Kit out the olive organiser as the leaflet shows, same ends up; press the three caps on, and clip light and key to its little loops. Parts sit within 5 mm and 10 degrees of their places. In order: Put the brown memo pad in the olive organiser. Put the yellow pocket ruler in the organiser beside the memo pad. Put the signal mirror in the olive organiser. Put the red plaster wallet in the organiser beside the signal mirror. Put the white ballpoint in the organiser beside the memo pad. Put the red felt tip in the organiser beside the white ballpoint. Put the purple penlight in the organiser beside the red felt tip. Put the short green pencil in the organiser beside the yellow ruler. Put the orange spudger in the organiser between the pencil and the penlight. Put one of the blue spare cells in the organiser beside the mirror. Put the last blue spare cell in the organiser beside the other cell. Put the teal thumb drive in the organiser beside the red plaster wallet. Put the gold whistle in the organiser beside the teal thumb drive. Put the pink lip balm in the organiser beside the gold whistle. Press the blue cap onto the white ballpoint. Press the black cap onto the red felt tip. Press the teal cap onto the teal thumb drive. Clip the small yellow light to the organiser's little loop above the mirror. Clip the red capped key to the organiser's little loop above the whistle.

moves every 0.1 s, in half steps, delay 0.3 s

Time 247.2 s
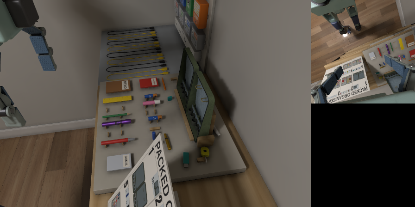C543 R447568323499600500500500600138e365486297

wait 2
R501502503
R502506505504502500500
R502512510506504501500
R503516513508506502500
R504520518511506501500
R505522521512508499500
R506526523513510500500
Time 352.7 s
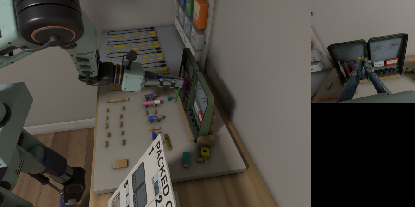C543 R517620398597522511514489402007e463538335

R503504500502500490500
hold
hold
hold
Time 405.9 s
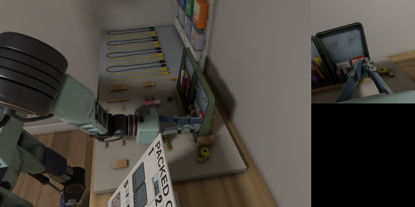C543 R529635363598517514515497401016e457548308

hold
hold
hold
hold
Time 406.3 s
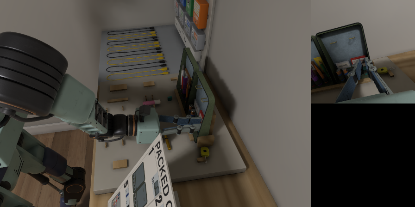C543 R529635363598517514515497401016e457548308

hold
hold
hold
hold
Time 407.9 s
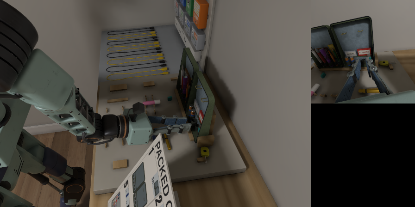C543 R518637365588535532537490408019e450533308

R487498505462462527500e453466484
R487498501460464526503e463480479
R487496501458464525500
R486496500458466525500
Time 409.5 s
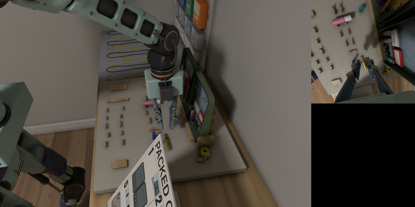C543 R506636365503600494599498516022e446517325

hold
hold
hold
R500512497
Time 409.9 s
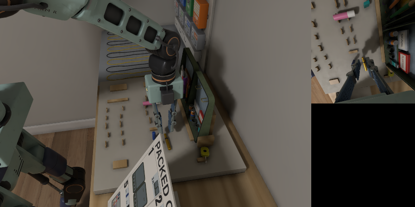C543 R506640365501600493598500520022e449519326

R501522496e511514495
R501526496497498500500e512516496
R500524497
R500524500500500500500
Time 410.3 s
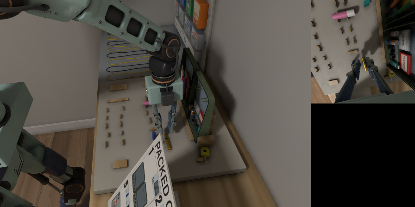C543 R506642365501600493598500520022e449520326

R500520500
R500512500
R500508500500500500490
R500508500500500500485
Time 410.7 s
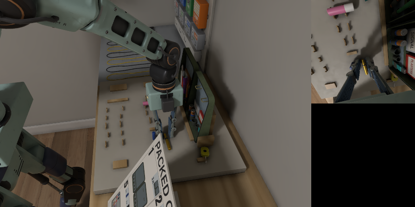C543 R506647364501600492598500521022e452523326

hold
hold
hold
hold
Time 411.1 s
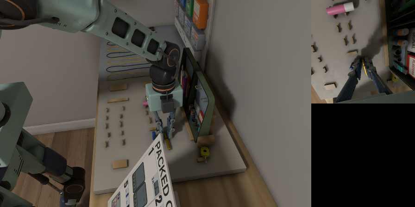C543 R506647365501600493598500521010e452523326

hold
hold
R502488501
R506470502500502500500
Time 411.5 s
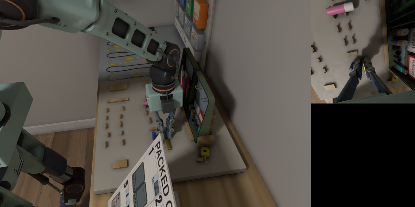C543 R506647365501600493598500521009e452523326

R520464509507516497500
R533468516517530497500
R536476515523540494500e491502471
R535476512528546488500e481496465
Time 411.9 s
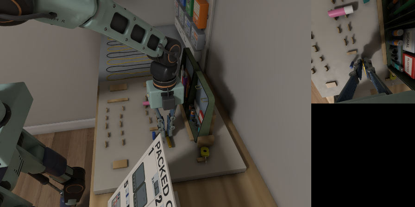C543 R507643365501600493598500519009e451522326

R531474512531546483500
R526474511534544480500
R521476508533540477500
R518478505534538475500
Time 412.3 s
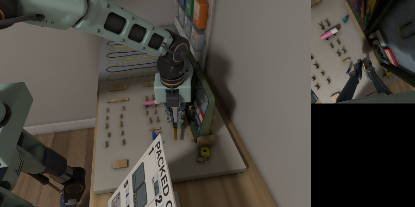C543 R515638368509599510599493487009e448521321

R515478503534538472500
R512480504535536471500
R509480504533534470500
R509482501533534467500e488476524
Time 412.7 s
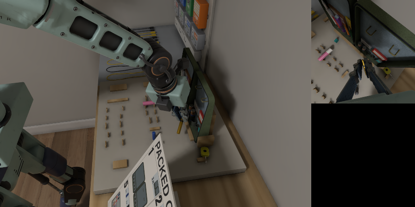C543 R519633370532590529587484454009e440515315

R509482501531534466500e503492517
R509484494530534465500e517510507
R506486495530536465500
R505488496530536465500
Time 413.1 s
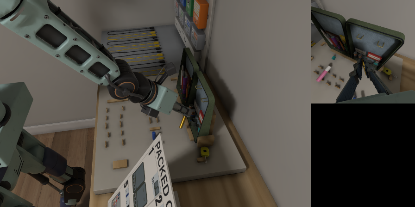C543 R521628371564568537564480426009e434509318

R505492496527536465500
R503494495527538465500
R503496495525540464500
R502498497522540464500
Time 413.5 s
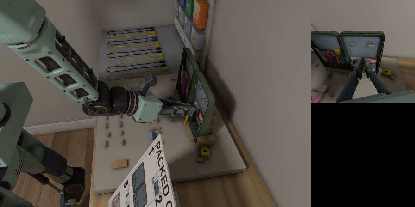C543 R522626370587541528537485408009e444518317

R504502498519538467500
R506504499515534471500
R503504500509528480500
R503502500506520487500
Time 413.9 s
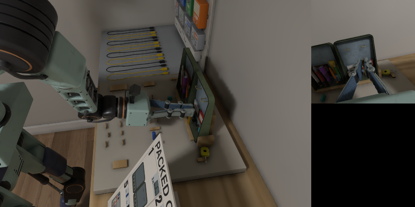C543 R522625368598517508509494401009e456535317

R504502501502510494500
R504502501501504498500
hold
hold
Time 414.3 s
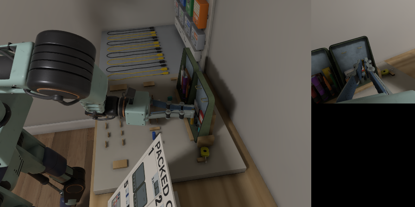C543 R523626368599504491491501400009e465553322

hold
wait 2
R508502503
R517504504
R521506505498498499500
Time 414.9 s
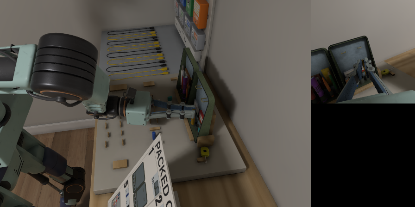C543 R523626368599504490490501401009e466555322

R519506504
R512506504
R504506501
R500506500e501500508
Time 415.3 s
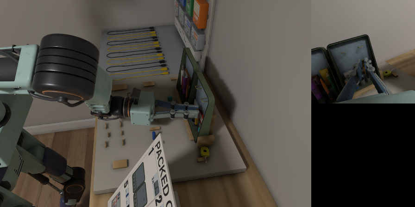C543 R527627369599503490490500400009e466555323

R498506499
R499506502
R500510500
R500512500
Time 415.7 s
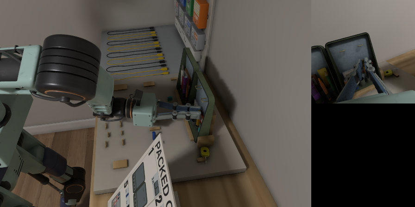C543 R528629369600503491491500400009e466556324

R500510500500500503500
R500506500
hold
hold
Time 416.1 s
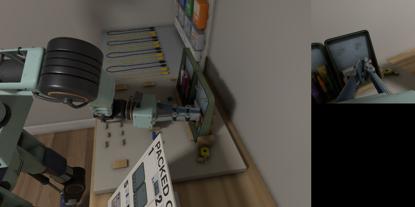C543 R528631369600504491491500400009e467558324

hold
R500510500
R500520500
R500524500499500502500
R500522500
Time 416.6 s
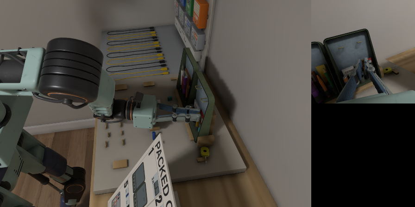C543 R528631369599505491491500400009e467558324

R500514500
R500506500500500500505
hold
hold
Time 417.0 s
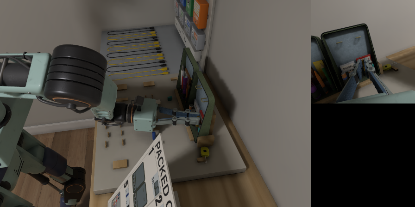C543 R528636369599505491491500400009e468561325

hold
hold
hold
hold
